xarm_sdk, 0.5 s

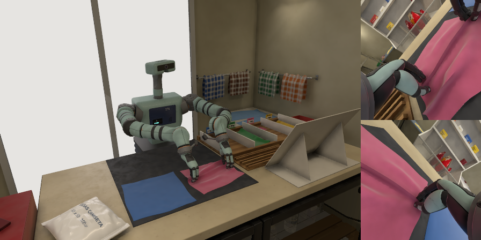R 702 -104 7, 2 -1 -100, 100 -6 2, 0, tips 13 35 103, 17 47 104, 3 47 104. L 675 91 9, 2 0 -100, -100 7 -2, 20, tips 13 -23 105, 18 -56 106, 3 -56 106. Base. Camera 1540 -539 589, -86 40 -31, 43 90 -5
right.set_servo_cartesian([702.0, -103.8, 6.8, 179.1, 0.3, 86.7])
right.set_gripper_position(0)
right.move_thumb(12.9, 34.8, 102.9)
right.move_index(17.0, 46.7, 103.9)
right.move_middle(2.9, 47.4, 104.2)
left.set_servo_cartesian([675.0, 91.4, 8.8, -178.8, -0.1, -93.9])
left.set_gripper_position(210)
left.move_thumb(12.7, -23.1, 104.5)
left.move_index(17.8, -55.5, 105.9)
left.move_middle(3.4, -55.7, 105.5)
base.move(0.0, 0.0, 0.0)

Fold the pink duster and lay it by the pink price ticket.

right.set_servo_cartesian([702.1, -104.0, 6.5, 179.1, 0.3, 86.7])
right.move_thumb(14.9, 48.2, 97.3)
right.move_index(16.6, 38.3, 100.7)
right.move_middle(3.3, 43.8, 102.7)
left.set_servo_cartesian([674.7, 92.0, 7.9, -179.3, 0.1, -93.9])
left.set_gripper_position(74)
left.move_thumb(12.7, -28.3, 104.5)
left.move_index(17.8, -46.2, 105.1)
left.move_middle(3.4, -48.8, 105.6)
base.move(0.0, -0.1, 0.0)
